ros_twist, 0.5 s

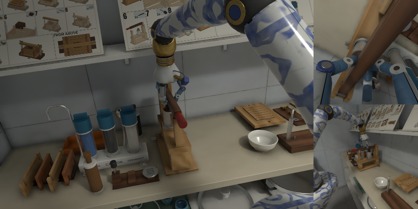R 605 195 242, 19 -2 -98, 7 100 -1, 15, tips 0 -25 146, 7 8 142, -6 8 142. Camera -132 354 585, 89 -14 -43, -20 -97 -11

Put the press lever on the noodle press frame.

twist: {linear: {x: 0.000, y: -0.001, z: -0.002}, angular: {x: 0.00, y: 0.00, z: 0.00}}
gripper: {position: 0.039}
thumb: {thumb_x: 0.000, thumb_y: -0.092, thumb_z: 0.042}
index: {index_x: 0.038, index_y: 0.060, index_z: 0.024}
middle: {middle_x: -0.038, middle_y: 0.062, middle_z: 0.023}
